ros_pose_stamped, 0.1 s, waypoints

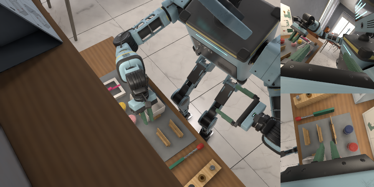R 561 8 130, 9 48 -87, 99 -17 1, 20. L 354 219 310, -1 -100 -7, -94 -2 34, 110. Camera 1011 357 1232, -40 -36 -84, -70 71 3
right_pose: {position: {x: 0.5609, y: 0.0078, z: 0.1295}, orientation: {x: -0.739, y: -0.626, z: -0.195, w: 0.156}}
right_gripper: {position: 0.0203}
left_pose: {position: {x: 0.3536, y: 0.2195, z: 0.3097}, orientation: {x: 0.598, y: -0.422, z: 0.388, w: 0.561}}
left_gripper: {position: 0.1100}

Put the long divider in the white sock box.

right_pose: {position: {x: 0.5942, y: 0.0531, z: 0.0988}, orientation: {x: -0.742, y: -0.643, z: -0.141, w: 0.126}}
left_pose: {position: {x: 0.3536, y: 0.2197, z: 0.3097}, orientation: {x: 0.598, y: -0.422, z: 0.388, w: 0.561}}
